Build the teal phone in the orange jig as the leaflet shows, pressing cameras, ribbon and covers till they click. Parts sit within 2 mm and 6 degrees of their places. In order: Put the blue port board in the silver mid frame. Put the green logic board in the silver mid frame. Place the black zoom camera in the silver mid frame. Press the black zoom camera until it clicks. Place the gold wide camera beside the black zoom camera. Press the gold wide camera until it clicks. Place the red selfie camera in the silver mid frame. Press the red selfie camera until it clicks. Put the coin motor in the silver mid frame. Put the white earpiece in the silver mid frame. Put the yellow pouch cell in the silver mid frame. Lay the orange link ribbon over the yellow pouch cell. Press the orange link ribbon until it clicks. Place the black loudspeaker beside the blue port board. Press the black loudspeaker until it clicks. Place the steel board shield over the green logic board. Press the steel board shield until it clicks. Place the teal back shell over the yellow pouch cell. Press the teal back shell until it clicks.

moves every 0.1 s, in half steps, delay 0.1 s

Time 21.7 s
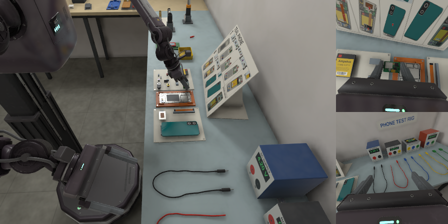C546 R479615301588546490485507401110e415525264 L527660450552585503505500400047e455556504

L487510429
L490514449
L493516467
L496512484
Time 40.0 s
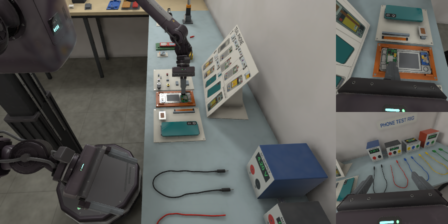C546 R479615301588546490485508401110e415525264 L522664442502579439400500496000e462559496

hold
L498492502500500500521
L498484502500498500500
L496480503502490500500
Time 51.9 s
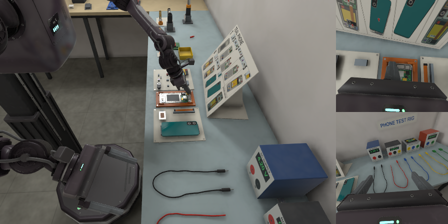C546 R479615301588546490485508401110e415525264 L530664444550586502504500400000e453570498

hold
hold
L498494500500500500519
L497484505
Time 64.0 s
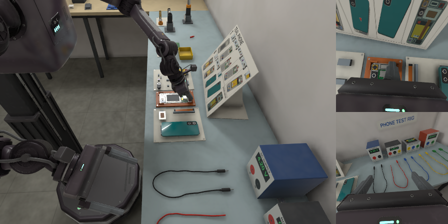C546 R479615301588546490485508401110e415525264 L532664432551586503505501400000e458573491

L494484503
L490480512500508500500
L479482523498516500500
L467484535498524500500
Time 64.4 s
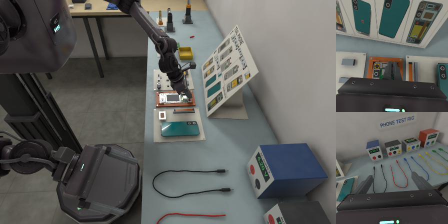C546 R479615301588546490485508401110e415525264 L530662433551586501501501400010e457572493

L456488543500530502500
L452492546500534502500
L452494546500534502500
L454496545500534502500
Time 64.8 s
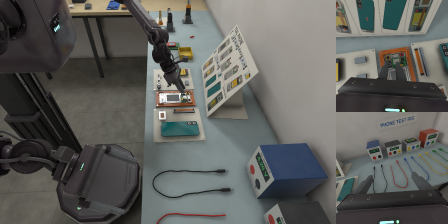C546 R479615301588546490485508401110e415525264 L521659442548587489477501403019e449565505

L454498545500534502500
L453498548500532502500
L451498548500532502500
L452500546500534502500
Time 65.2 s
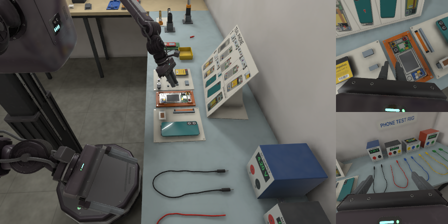C546 R479615301588546490485507401110e415525264 L511659453543588478454501411019e438558515

L452502546500534502500
L452502546500532502500
L452504546500532502500
L454508545500532502500
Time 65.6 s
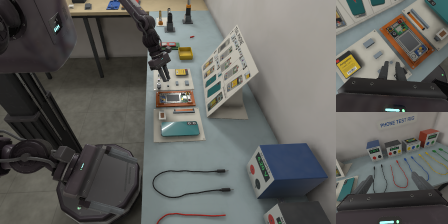C546 R479615301588546490485507401110e415525264 L500659463535588468432500426019e429552520

L460510541500528500500
L468510531500522500500
L475512522502516502500
L485510510
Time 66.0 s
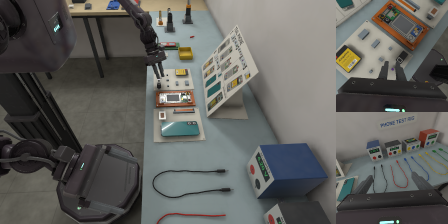C546 R479615301588546490485507401110e415525264 L493662471527589463419500441019e423549522

L495508505500502500500
hold
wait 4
L500498498
hold
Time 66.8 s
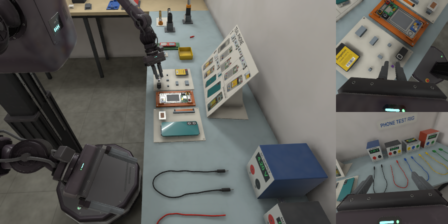C546 R479615301588546490485507401110e415525264 L491663472526589462418500443019e423550522

L498498498
hold
hold
L498502498
L495504497
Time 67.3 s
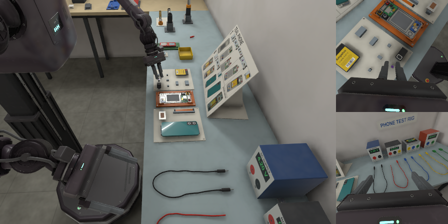C546 R479615301588546490485507401110e415525264 L491663472526589462418500443019e423550522

L495504497
L498506498
L498506500
L498504500
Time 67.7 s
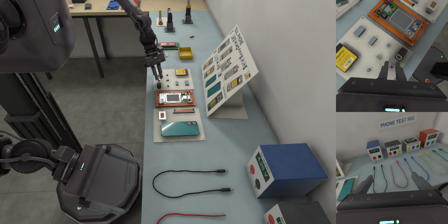C546 R479615301588546490485507401110e415525264 L491664471526589462418500443019e424550522

hold
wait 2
L498500498
L498500498500502500500
L498500500
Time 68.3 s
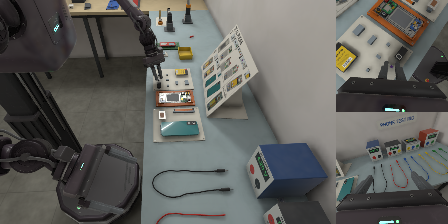C546 R479615301588546490485507401110e415525264 L491665471526589462418500443019e424551522

hold
hold
hold
L500498500500500500497
hold
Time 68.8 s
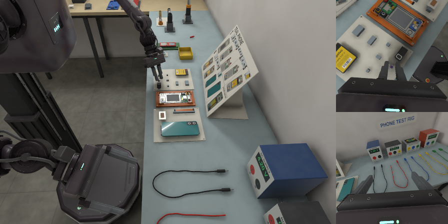C546 R479615301588546490485507401110e415525264 L491665471526589462417500444019e424551522

hold
L498500500
L498500500500500500497
hold
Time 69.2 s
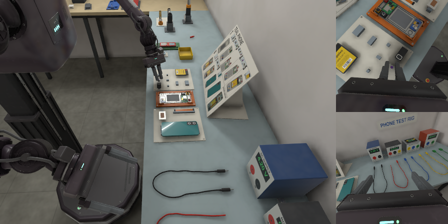C546 R479615301588546490485507401110e415525264 L491665471526589462417500444013e425551522

L498498500500500500497
hold
hold
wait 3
L498490500
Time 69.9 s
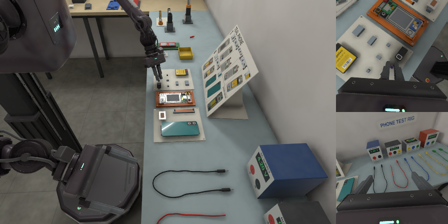C546 R479615301588546490485507401110e415525264 L491665471526589462417500444011e425551522

L497478496
L503474477
L507478454
L513484425e535510489
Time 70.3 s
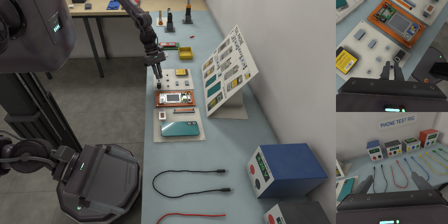C546 R479615301588546490485507401110e415525264 L492661468526589462418500443011e424549522

L518490404e550516482
L517498402
L513506413
L510514436
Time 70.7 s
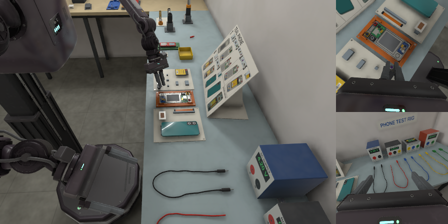C546 R479615301588546490485507401110e415525264 L496660448525589462417500444011e433553519

L506518459
L501514480
L499508494
hold
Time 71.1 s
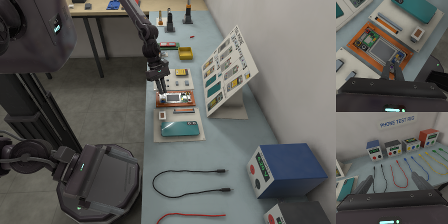C546 R479615301588546490485507401110e415525264 L497663440526589462418500443011e439558514

hold
hold
hold
hold
hold
L498500502
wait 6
L498500500
L498502498
L498504498
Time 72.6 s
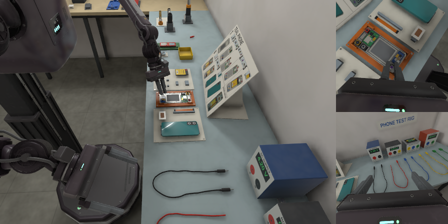C546 R479615301588546490485507401110e415525264 L497664440526589462417500444011e440558514

L498506500
L498506502
L498504502
hold
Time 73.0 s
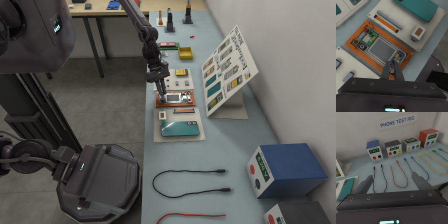C546 R479615301588546490485507401110e415525264 L497665440526589462417500444011e440559514

hold
L500500502
L501500504
hold
